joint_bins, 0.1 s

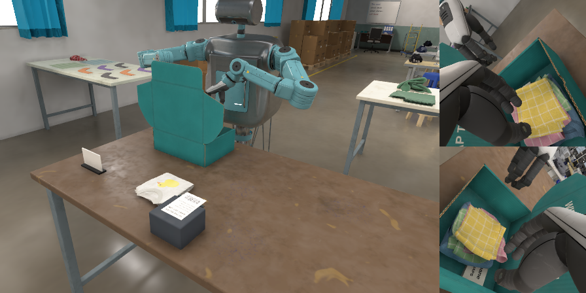R joints 77 58 -69 129 80 -61 -10, 408 -136 990, 15 -4 -99, 24 97 0, 26, tips 15 26 124, 21 67 125, 4 67 126. L joints 74 41 -69 135 65 -71 11, 366 50 990, 16 3 -99, -24 97 -1, 26, tips 15 -26 124, 21 -67 125, 4 -67 126. Torso joints 301. Base. Camera 1413 771 1395, -76 -50 -42, -56 83 3

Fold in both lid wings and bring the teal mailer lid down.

129 134 130 134 125 127 139 70 128 128 128 128 128 128 128 128 128 128 140 131 133 130 129 132 69 128 128 128 128 128 128 128 128 128 127 128 128 128
